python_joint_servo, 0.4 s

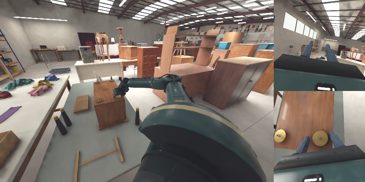R joints 84 78 -96 80 67 -42 37, 553 -588 274, 61 -24 -76, -38 -92 -1, 68. L joints 75 68 -53 128 -9 -50 84, 521 260 686, 89 -9 46, -10 -100 0, 42. Torso joints 389. Base. Head -60 29. Camera 75 -79 684, 44 -76 -48, -87 -50 0
right.servo_j([1.460, 1.362, -1.668, 1.400, 1.177, -0.740, 0.644])
right.gripper.move(0.068)
left.servo_j([1.303, 1.184, -0.934, 2.233, -0.155, -0.867, 1.474])
left.gripper.move(0.042)
torso.move(0.389)
base.move(0.000, 0.000, 0.000)
head.move(-1.047, 0.498)

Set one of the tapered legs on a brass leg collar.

right.servo_j([1.557, 1.406, -1.572, 1.461, 1.216, -0.924, 0.570])
left.servo_j([1.303, 1.183, -0.934, 2.233, -0.155, -0.867, 1.473])
base.move(0.000, 0.000, 0.001)
head.move(-1.044, 0.499)
